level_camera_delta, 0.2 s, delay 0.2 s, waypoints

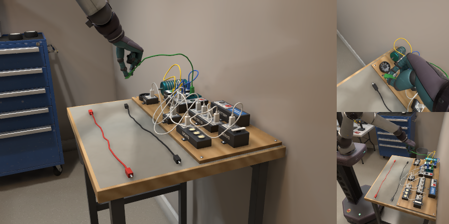R -142 244 1087, -2 100 1, 72 1 69, 1, tips 15 34 125, 16 56 126, 7 45 63, -10 43 56, -22 42 50. Base. Camera 1190, -1 34 94, 100 2 0

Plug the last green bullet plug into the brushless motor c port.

R527487516482498482499t501511497i502489496m500500500r500500500l501500500 B500500500
